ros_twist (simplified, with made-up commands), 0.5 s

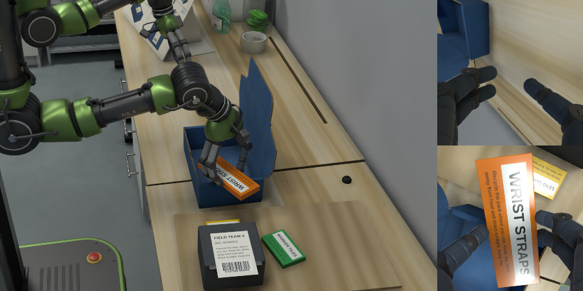R 483 -232 114, 9 -19 -98, -90 -43 0, 50, tips 0 -31 145, 12 35 147, -12 36 147. L 460 239 133, 26 -68 -68, 0 70 -71, 30, tips 0 24 145, 12 -23 147, -12 -23 146. Base. Camera 222 -1193 922, 19 78 -60, 98 -21 3

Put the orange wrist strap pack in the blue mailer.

right_twist: {linear: {x: 0.025, y: 0.178, z: -0.017}, angular: {x: 0.00, y: 0.00, z: 0.09}}
right_gripper: {position: 0.035}
right_thumb: {thumb_x: 0.000, thumb_y: 0.000, thumb_z: 0.000}
right_index: {index_x: 0.000, index_y: 0.000, index_z: 0.000}
right_middle: {middle_x: 0.000, middle_y: 0.000, middle_z: 0.000}
left_twist: {linear: {x: 0.001, y: 0.002, z: -0.001}, angular: {x: 0.00, y: 0.00, z: 0.00}}
left_gripper: {position: 0.030}
left_thumb: {thumb_x: 0.000, thumb_y: 0.000, thumb_z: 0.000}
left_index: {index_x: 0.000, index_y: 0.000, index_z: 0.000}
left_middle: {middle_x: 0.000, middle_y: 0.000, middle_z: 0.000}
cmd_vel: {linear: {x: 0.000, y: 0.000}, angular: {z: 0.000}}
